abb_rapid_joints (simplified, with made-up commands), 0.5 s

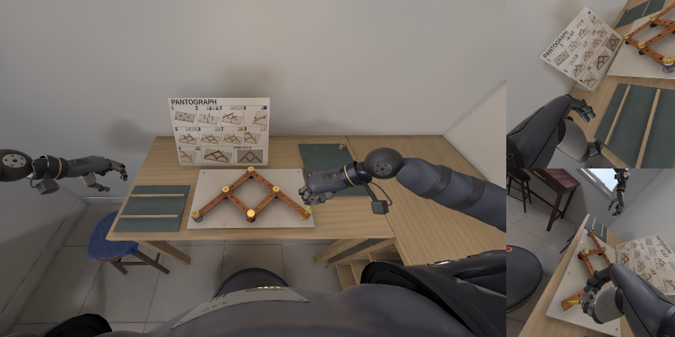R joints 0 78 -16 133 90 -54 -34, 339 -238 144, 0 0 -100, 30 95 0, 14, tips 15 33 124, 24 61 124, 5 63 125, -10 43 56, -22 42 51. L joints 100 80 -118 95 116 -41 -43, 502 413 151, 0 0 -100, -74 68 0, 41, tips 15 -19 124, 24 -75 125, 6 -75 125, -10 -40 65, -21 -39 59. Torso joints 737. Base. Head -9 53. Camera 124 -11 641, 60 -9 -80, -15 -99 0
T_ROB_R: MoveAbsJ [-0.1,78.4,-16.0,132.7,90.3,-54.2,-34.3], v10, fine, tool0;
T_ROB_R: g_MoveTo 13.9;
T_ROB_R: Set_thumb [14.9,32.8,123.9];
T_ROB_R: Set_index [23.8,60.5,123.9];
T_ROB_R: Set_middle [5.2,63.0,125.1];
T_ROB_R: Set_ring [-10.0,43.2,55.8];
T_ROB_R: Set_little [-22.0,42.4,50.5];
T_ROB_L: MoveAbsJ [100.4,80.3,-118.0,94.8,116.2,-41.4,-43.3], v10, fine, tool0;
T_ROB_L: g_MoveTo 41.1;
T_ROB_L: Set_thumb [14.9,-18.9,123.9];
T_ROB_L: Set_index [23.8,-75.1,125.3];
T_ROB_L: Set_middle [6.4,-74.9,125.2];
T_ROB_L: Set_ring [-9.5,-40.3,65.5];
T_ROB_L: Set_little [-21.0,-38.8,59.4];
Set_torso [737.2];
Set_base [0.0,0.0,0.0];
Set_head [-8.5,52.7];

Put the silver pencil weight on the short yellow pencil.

T_ROB_R: MoveAbsJ [-0.9,74.6,-15.1,121.8,107.9,-58.5,-45.3], v100, fine, tool0;
T_ROB_R: g_MoveTo 0.3;
T_ROB_R: Set_thumb [15.5,51.1,117.2];
T_ROB_R: Set_index [22.8,54.5,123.0];
T_ROB_R: Set_middle [5.2,49.8,119.1];
T_ROB_R: Set_ring [-10.1,43.3,55.8];
T_ROB_R: Set_little [-21.7,42.4,50.4];
T_ROB_L: g_MoveTo 41.4;
T_ROB_L: Set_thumb [15.0,-18.7,123.9];
T_ROB_L: Set_index [23.8,-75.4,125.2];
T_ROB_L: Set_middle [6.4,-75.0,125.1];
T_ROB_L: Set_ring [-9.6,-40.3,65.2];
T_ROB_L: Set_little [-21.4,-39.5,58.7];
